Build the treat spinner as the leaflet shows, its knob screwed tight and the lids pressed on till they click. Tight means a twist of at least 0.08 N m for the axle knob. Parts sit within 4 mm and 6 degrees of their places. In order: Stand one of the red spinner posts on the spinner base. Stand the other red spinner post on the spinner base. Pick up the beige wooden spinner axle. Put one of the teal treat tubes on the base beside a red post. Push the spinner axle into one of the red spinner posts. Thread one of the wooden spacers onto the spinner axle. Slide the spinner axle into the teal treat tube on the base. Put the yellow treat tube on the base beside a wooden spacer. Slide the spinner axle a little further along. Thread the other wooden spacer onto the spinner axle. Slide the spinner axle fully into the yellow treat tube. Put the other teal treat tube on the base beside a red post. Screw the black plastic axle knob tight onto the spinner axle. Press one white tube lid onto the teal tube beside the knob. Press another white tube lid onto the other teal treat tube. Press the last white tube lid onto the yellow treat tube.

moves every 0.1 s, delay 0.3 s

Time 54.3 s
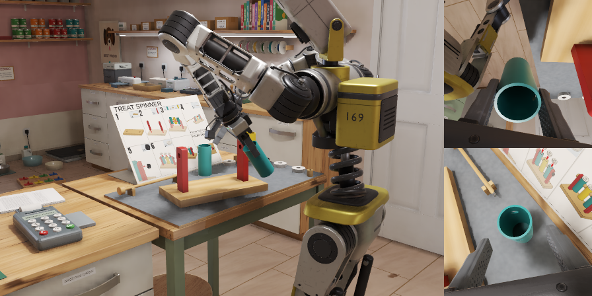C513 R491597692446582480466500594070e587523705 L525590618549584522474490596049e478499553

L476516489502532519500e499505508
L473513491501531519500e492513502
L472511493500530519500e489517499
L477507496500524516500e490515498
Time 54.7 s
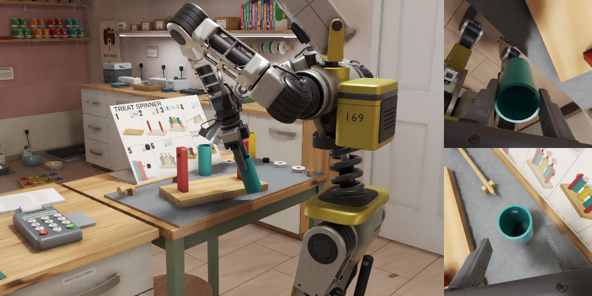C513 R491597692446582480466501594070e587523705 L518599611529595508525484596049e482495560

L483504498500517511500e493511498
L491501499500509506500e497505498
hold
L500500500
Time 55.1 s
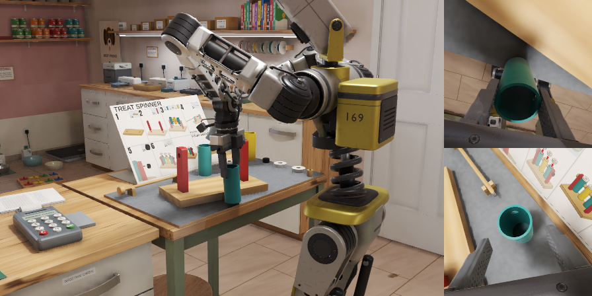C513 R491597692446582480466500594070e587523705 L507604608505600501565496576049e478501560

L500500500
hold
L500503500
L500505500e495509499
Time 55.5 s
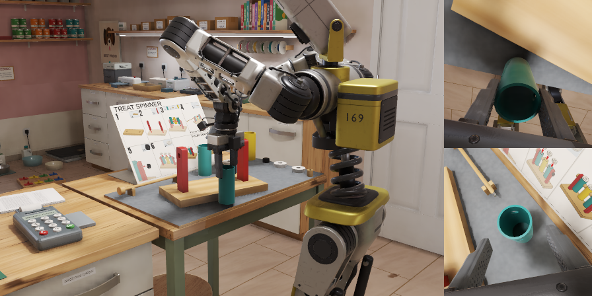C513 R491597692446582480466501594070e587523705 L505604608500600500571500571049e477502560

L500505499e493512497
L500504500e494510497
L500503500
hold
hold
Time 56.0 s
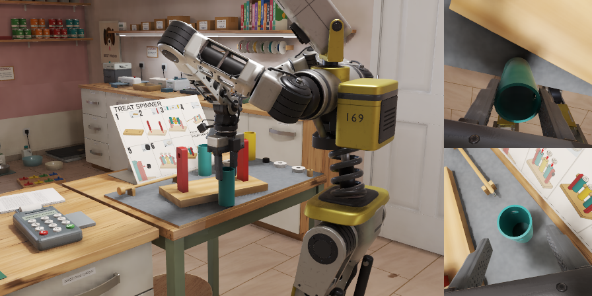C513 R491597692446582480466501594070e587523705 L505606608500600500571500571049e476505559

L500500500500500500521
hold
hold
hold
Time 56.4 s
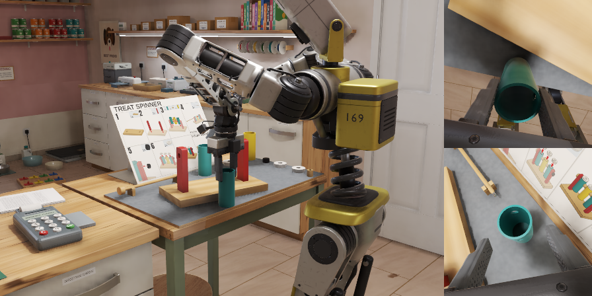C513 R491597692446582480466500594070e587523705 L505606608500600500571500571049e475507559

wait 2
L500485500
L499469500501498500500
L491456502503490500500
L481452504505481499500e505480464
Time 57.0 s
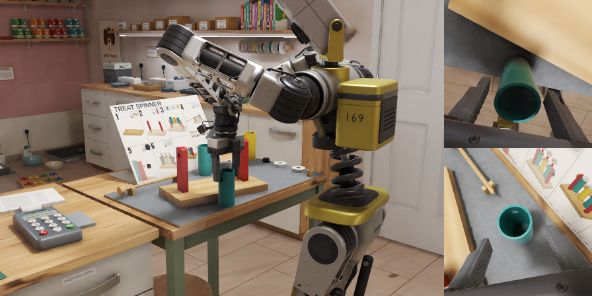C513 R491597692446582480466500594070e587523705 L505606608500600500571500571070e475507559

L465458508507475499500e504487464
L453469510507473499495e501496469
L444481511507472499500e494511476
L441488512507472500495e491517483
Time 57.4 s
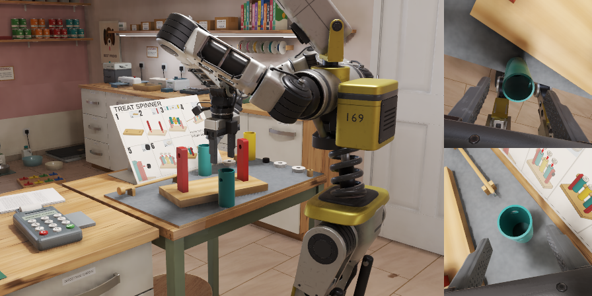C513 R491597692446582480466501594070e587523705 L501589609500600505560496580070e477499548

L439496512507472500500e492516492
L439500512507472500495e492517497
L440504511506472500500e491519502
L440508511506472500495e492517508
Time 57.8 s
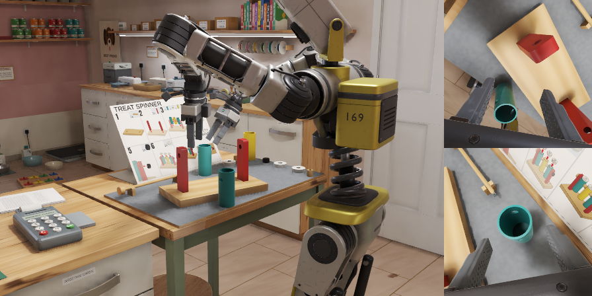C513 R491597692446582480466500594070e587523705 L479580613497599515523486596060e475502537

L440513512507472500500e494514513
L441518511507472500500e493517517
L445524510506472501500e491526518
L451532509506473501500e492528520
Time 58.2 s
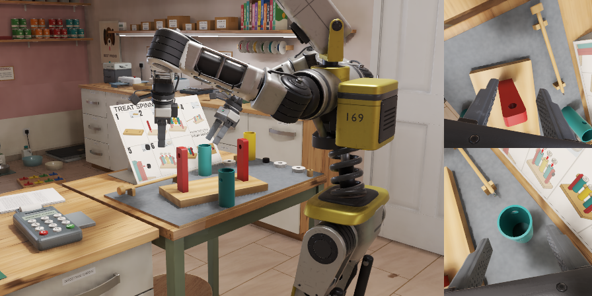C513 R491597692446582480466500594070e587523705 L453581618490597521482477596050e472509537

L465544507505477501500
L479551505504482502497
L492545503503490501497
L499533502e497523503
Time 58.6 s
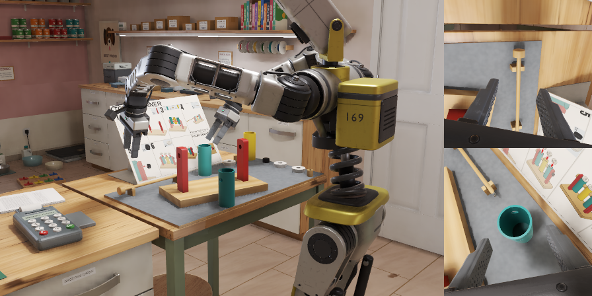C513 R491597692446582480466500594070e587523705 L429591621481595524445469578050e469519545

L501517501
L501506500
hold
hold
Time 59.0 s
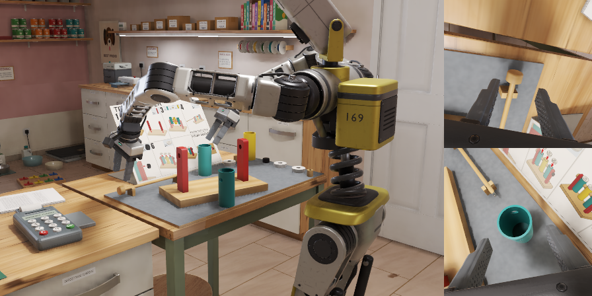C513 R491597692446582480466500594070e587523705 L423609623476594524433466566047e467529550

hold
hold
R496506498e497505500 L498507502
R492513495500501500500e492511500 L496516504
R487520494500502500500e487514499 L494524506
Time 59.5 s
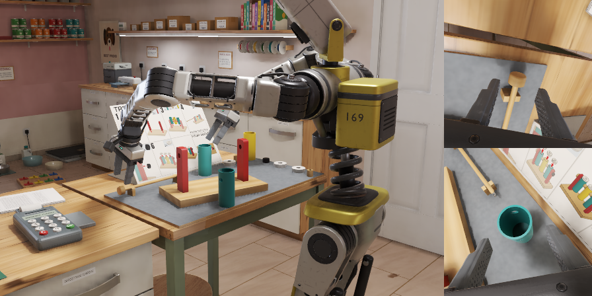C513 R491597692446582480466500594070e587523705 L424610622476594524433466566047e467531550

R485522494e482513497 L493526507500500501500
R487519495e483509496 L494523506
R491513496 L496516504
R496506498 L498508502
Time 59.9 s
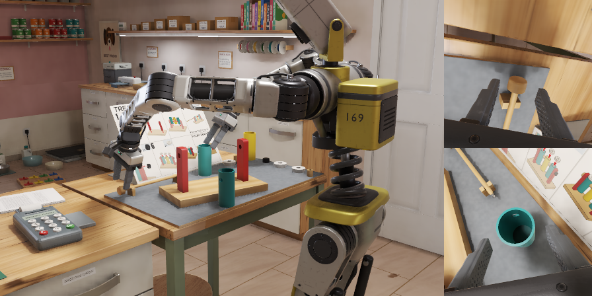C513 R488602691446582481467500595070e584527705 L422616624476594524433466566047e467535553

R499502500
hold
R500500500500500500477 L500499500500500500460
L500500500500500500460
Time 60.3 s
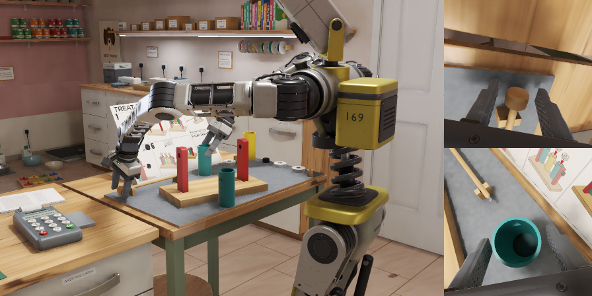C513 R484607689446582481468501595070e578530703 L420623626475594524434465566047e468540557

L500500500500500500473
R500500500500500500497
hold
R500500500500500500496
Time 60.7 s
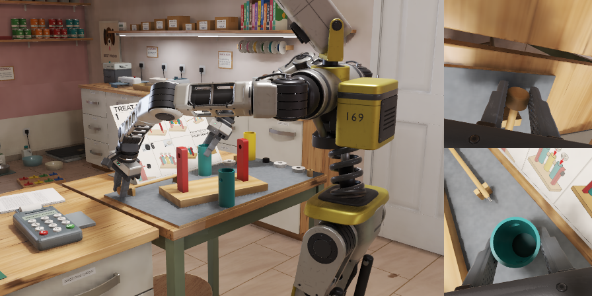C513 R484608689446582481468500595049e578530703 L420623626475594525434465566027e468540557

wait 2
R500485498 L500485500
R499471492500499500500 L499470498
R498469472500497500500 L496457489
R497478451500495500500 L492454478499501499500
R495486440501494500500 L483457468495502499500
R494491438500494500500e478484486 L477465461491503499500
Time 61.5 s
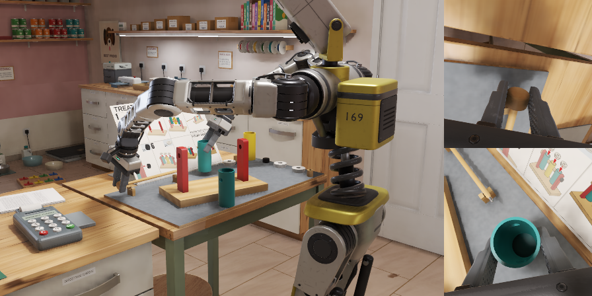C513 R484602688446582481467500594049e579526703 L420617626475594524434465566027e467537555

R495495438499494500500e475488484 L476471455487505497500
R495496438499494500500 L478474452485507494500
R495497437500493500500 L484479448487509490500
R495499439500494500500 L490486448489511488500
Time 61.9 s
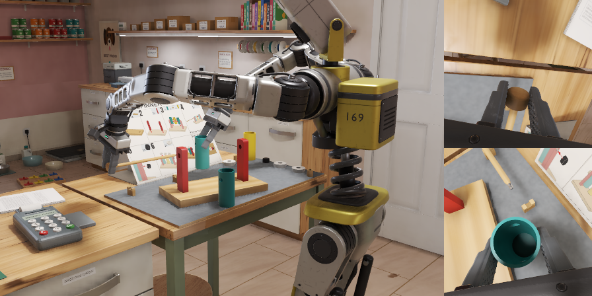C513 R482595664448582477460500592049e572517698 L414600613476595519436470570027e467528546

R496500452500495500500 L498501463493510488500
R498500467 L504514482496508491500
R499500484 L505514494498504495500
R500500494500499501500 L502505499
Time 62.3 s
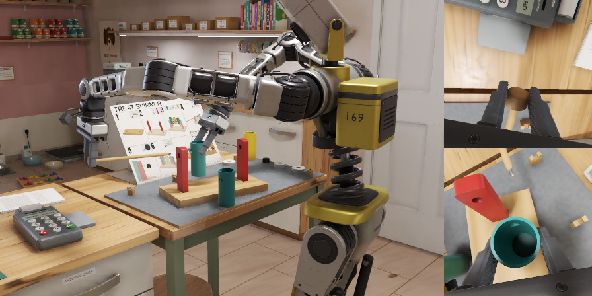C513 R481594638450582472452500588049e560511687 L407591591490599503444492582027e467526544

hold
hold
hold
hold
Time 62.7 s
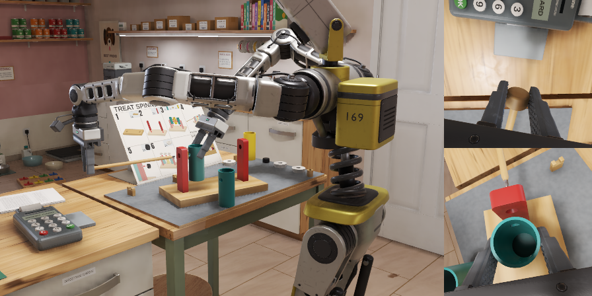C513 R480594629451582471449500586049e555510682 L408594587500600500449500586027e467530545

R499500501499500499500 L503500502
R498500501 L507500504
R498500500 L509500505
R498500499 L511500506
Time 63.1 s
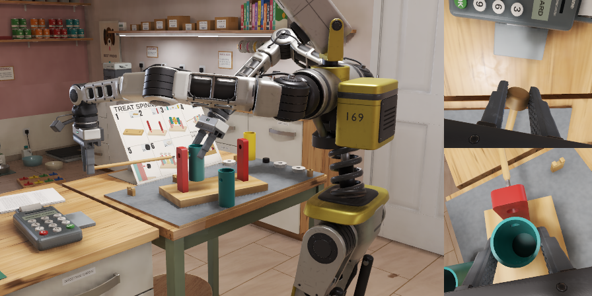C513 R480594629451582471449500586049e555510682 L408594587499600500449500586027e467530545

L512500506
R499500499 L512500506
R499500499 L512500507
R498500499 L511500507
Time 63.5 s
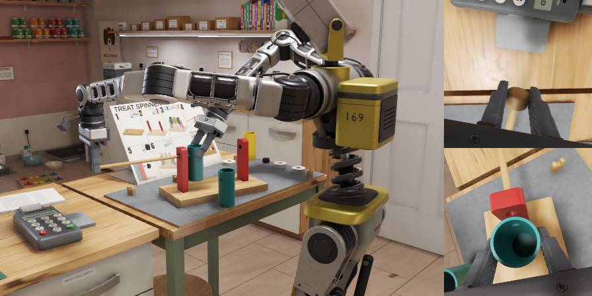C513 R479594629451582470449501586049e555511683 L412595589499600500449500586027e467528543

R498500499 L511499507
R498500499 L512499507
R498499499 L512500506e501493499
L512500506e501493500
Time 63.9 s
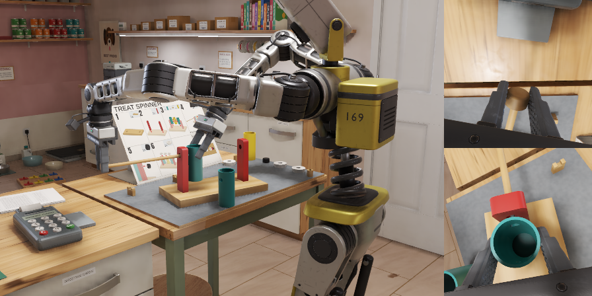C513 R479594628451582470449501586049e554511682 L417595592499600500449500586027e467527541

R498500499 L512500507e501496499
L512500507
R499500499 L511500507
R499499499 L512500507
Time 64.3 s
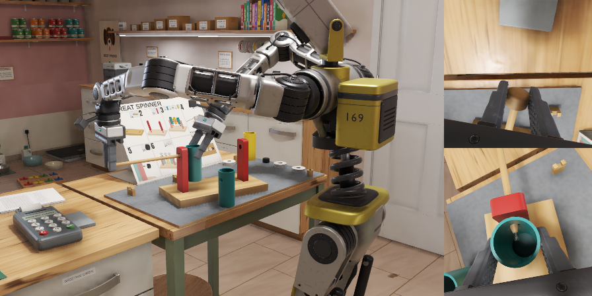C513 R478594628451582470449501586049e554511682 L422594595499600500449500586027e467525540

R498499499 L513500508
R498500499 L513499507
R498500499 L509500505
hold
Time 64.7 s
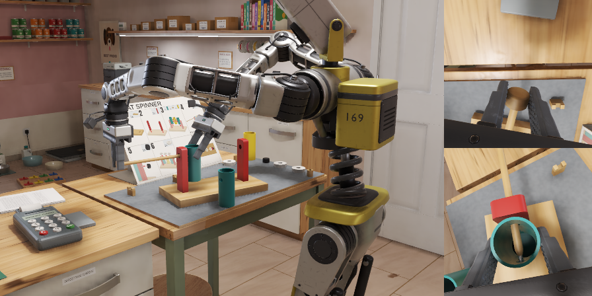C513 R477594628451582470449501586049e553512682 L427595598499600500449500586027e468524540

hold
L500500500
R500500500500500500517
hold
hold
